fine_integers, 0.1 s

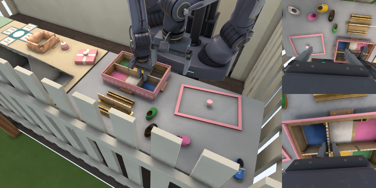R 349 -143 45, 0 0 -100, 0 -100 0, 20. L 445 26 267, 0 0 -100, 0 -100 0, 110. Base. Camera 937 190 732, -55 -32 -77, -47 88 -4
34888,-14344,4522,31369,-51,75,2002,44465,2592,26691,-31407,0,31,11000,0,0,0

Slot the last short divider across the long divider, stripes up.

34980,-14365,5961,31371,85,59,2002,44448,2583,26682,-31403,0,27,11000,1,-4,-1
